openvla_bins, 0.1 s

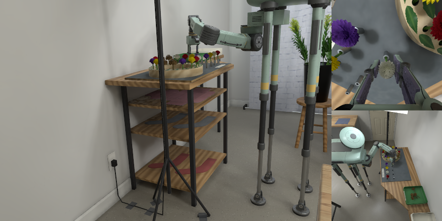R 191 -368 1928, 3 93 38, -97 12 -22, 34. Base. Camera 1130, -6 -96 -28

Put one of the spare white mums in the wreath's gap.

128 120 126 128 128 128 68 128 128 128
